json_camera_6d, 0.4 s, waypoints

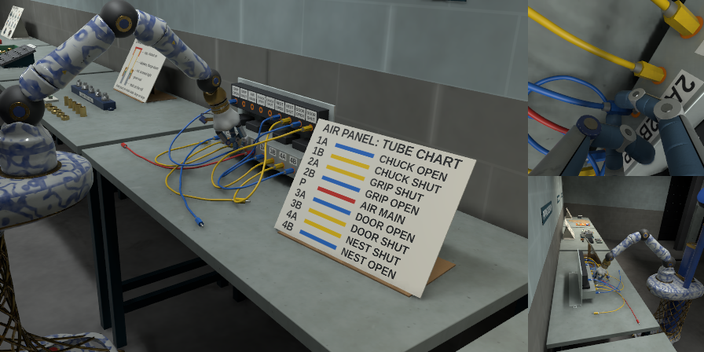R -84 -90 1733, 32 79 53, 80 -53 29, 19, tips 0 28 103, 14 -1 144, -9 2 143. Base. Camera 609, 2 -93 -36
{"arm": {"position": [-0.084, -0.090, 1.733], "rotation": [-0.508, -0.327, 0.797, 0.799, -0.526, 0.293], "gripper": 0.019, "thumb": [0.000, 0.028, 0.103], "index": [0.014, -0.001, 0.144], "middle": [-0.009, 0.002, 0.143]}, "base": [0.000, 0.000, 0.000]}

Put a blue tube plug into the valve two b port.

{"arm": {"position": [-0.079, -0.091, 1.737], "rotation": [-0.512, -0.326, 0.795, 0.794, -0.533, 0.293], "gripper": 0.004, "thumb": [0.000, 0.028, 0.103], "index": [-0.004, -0.001, 0.136], "middle": [0.010, 0.001, 0.132]}, "base": [0.000, 0.000, 0.000]}
